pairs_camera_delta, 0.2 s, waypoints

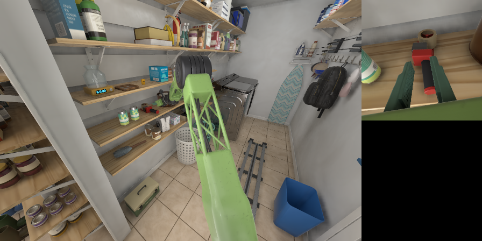R -239 -156 1093, -75 8 66, 54 -49 68, 30. Base. Camera 782, 0 -88 -48

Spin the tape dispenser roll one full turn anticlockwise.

position x=+39 y=-9 z=-36 rotation rx=-2.5 ry=-0.1 rz=+2.2 grip=+40 | base forward=+0 left=+0 turn_left=+0.0
